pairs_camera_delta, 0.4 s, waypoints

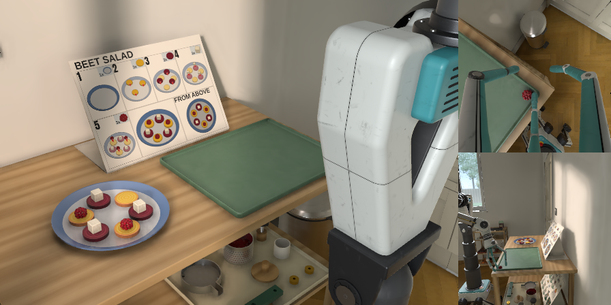R 338 -33 1379, -7 62 78, 69 60 -41, 77, tips 0 -45 199, 39 22 199, -39 23 200. Base. Camera 686, 2 -87 -49

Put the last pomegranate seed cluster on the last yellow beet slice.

position x=-36 y=+1 z=+3 rotation rx=+0.1 ry=+0.0 rz=+0.0 grip=+1 thumb thumb_x=+0 thumb_y=+0 thumb_z=+0 index index_x=+0 index_y=+0 index_z=+0 middle middle_x=+0 middle_y=+0 middle_z=+0 | base forward=+0 left=+0 turn_left=+0.0
